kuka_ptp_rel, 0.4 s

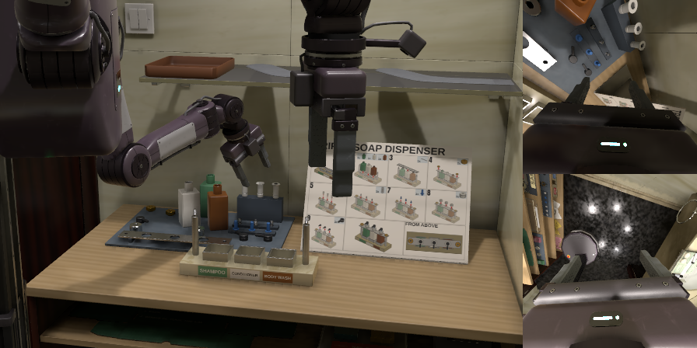R joints 0 135 -5 104 -71 42 109, 391 -470 493, 0 0 -100, 0 -100 0, 110. L joints 8 5 49 94 -15 -75 -90, 453 579 191, 39 28 -88, 73 49 48, 73. Torso joints 883. Base. Camera 195 -1261 721, 14 95 -28, 99 -15 1

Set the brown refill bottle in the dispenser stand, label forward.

L: PTP_REL {A1 5.16, A2 7.47, A3 5.59, A4 -11.47, A5 0.20, A6 -10.46, A7 0.39}
L: GRIP(39.0)
